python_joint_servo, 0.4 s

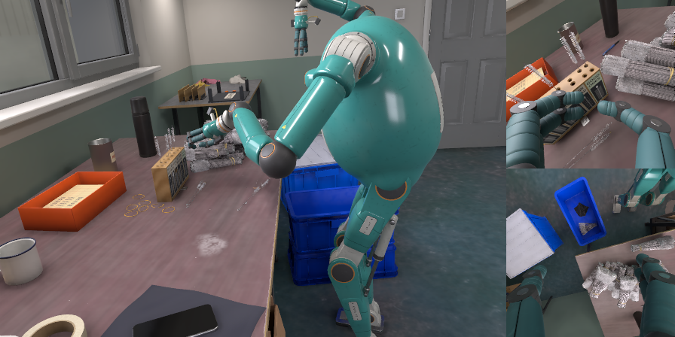R joints -28 103 69 108 113 -111 -63, 298 -451 1141, 0 0 -100, 0 100 0, 126, tips 0 -75 146, 12 74 147, -12 74 147. L joints 35 45 -32 121 11 -65 112, 551 168 892, 83 -17 -53, -41 -84 -36, 17, tips 0 18 129, 12 -16 131, -12 -16 131. Torso joints 466. Base. Camera -89 1319 1273, 33 -88 -35, -94 -32 -8
right.servo_j([-0.492, 1.802, 1.205, 1.886, 1.978, -1.946, -1.096])
right.gripper.move(0.126)
right.move_thumb(0.000, -0.075, 0.146)
right.move_index(0.012, 0.074, 0.147)
right.move_middle(-0.012, 0.074, 0.147)
left.servo_j([0.607, 0.778, -0.564, 2.114, 0.185, -1.135, 1.963])
left.gripper.move(0.017)
left.move_thumb(0.000, 0.018, 0.129)
left.move_index(0.012, -0.016, 0.131)
left.move_middle(-0.012, -0.016, 0.131)
torso.move(0.466)
base.move(0.000, 0.000, 0.000)

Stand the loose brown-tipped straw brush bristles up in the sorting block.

right.servo_j([-0.489, 1.800, 1.209, 1.886, 1.978, -1.950, -1.095])
left.servo_j([0.824, 0.943, -0.678, 1.978, 0.752, -1.209, 1.597])
left.move_index(0.012, -0.017, 0.131)
